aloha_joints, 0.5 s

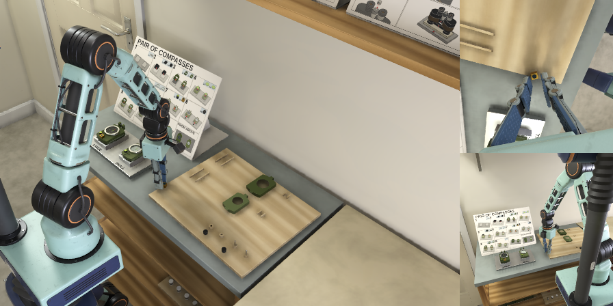R joints -15 21 3 128 -2 32 79, 383 108 39, -1 -1 -100, -86 -51 1, 21. Torso joints 352. Base. Camera -271 -859 1147, 53 54 -65, 72 -69 2
[-0.254, 0.367, 0.051, 2.229, -0.042, 0.556, 1.372, 0.15, 0.352, 0.000, 0.000, 0.000]

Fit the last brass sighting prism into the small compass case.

[-0.254, 0.370, 0.050, 2.231, -0.043, 0.551, 1.372, 0.06, 0.352, 0.000, 0.000, 0.000]
